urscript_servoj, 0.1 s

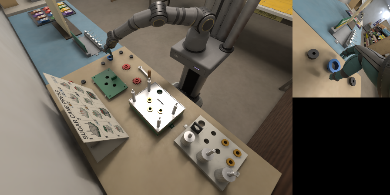R joints 28 71 -31 63 -6 29 66, 426 -469 46, 0 0 -100, -8 -100 0, 65, tips 12 1 105, 18 78 106, 4 78 106. Torso joints 575. Base. Camera 805 326 718, -38 -40 -83, -72 70 -1
servoj([0.4871, 1.2468, -0.5361, 1.1017, -0.1054, 0.5021, 1.1531])
rq_move(50)
set_thumb([0.012, 0.001, 0.105])
set_index([0.018, 0.078, 0.106])
set_middle([0.004, 0.078, 0.106])
set_torso([0.575])
set_base([0.000, 0.000, 0.0000])

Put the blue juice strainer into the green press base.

servoj([0.4924, 1.2960, -0.5375, 1.0712, -0.1010, 0.4887, 1.1718])
rq_move(72)
set_thumb([0.012, 0.004, 0.105])
set_index([0.018, 0.076, 0.106])
set_middle([0.004, 0.073, 0.106])
